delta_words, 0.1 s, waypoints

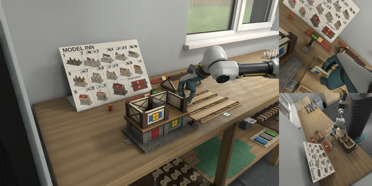R 204 354 752, 1 100 0, -56 0 83, 19, tips 15 30 125, 24 64 125, 6 64 126, -10 40 66, -21 39 60. Base. Camera 400, -1 40 92, 100 2 0

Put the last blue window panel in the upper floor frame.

R down 5 tipaway 0 open 1t500500500i500500500m500501500r500500500l500501500 B500500500
